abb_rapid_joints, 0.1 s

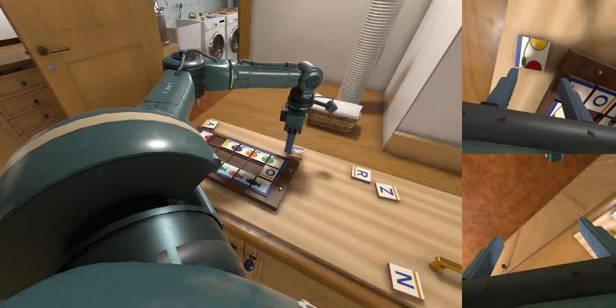R joints 136 69 -94 122 -54 114 -120, 292 -287 1223, 0 0 -100, 0 100 0, 110. L joints 90 64 -96 82 91 -85 146, 494 420 971, -1 -1 -100, -79 -61 1, 59. Torso joints 435. Base. Head 60 41. Camera 72 73 1371, 38 65 -66, 86 -50 0
T_ROB_R: MoveAbsJ [135.8,69.3,-93.7,121.5,-53.7,113.5,-120.5], vmax, fine, tool0;
T_ROB_R: g_MoveTo 110.0;
T_ROB_L: MoveAbsJ [90.0,63.7,-95.6,82.4,91.2,-84.7,146.0], vmax, fine, tool0;
T_ROB_L: g_MoveTo 58.9;
Set_torso [434.9];
Set_base [0.0,0.0,0.0];
Set_head [59.8,41.2];

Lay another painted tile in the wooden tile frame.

T_ROB_R: MoveAbsJ [135.8,69.3,-93.7,121.6,-53.7,113.5,-120.4], vmax, fine, tool0;
T_ROB_L: MoveAbsJ [89.1,58.7,-95.0,76.1,90.9,-84.3,146.8], vmax, fine, tool0;
Set_head [59.6,41.2];
